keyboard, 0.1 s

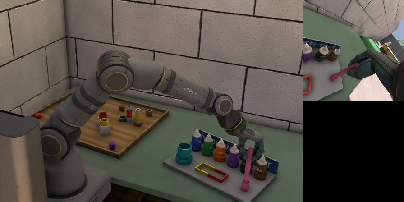R 310 692 1061, 4 100 2, 100 -4 3, 7, tips 12 30 104, 20 50 105, 5 49 105. Base. Camera 1692, 1 44 90, 100 -2 0

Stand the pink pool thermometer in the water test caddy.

> f5 x7
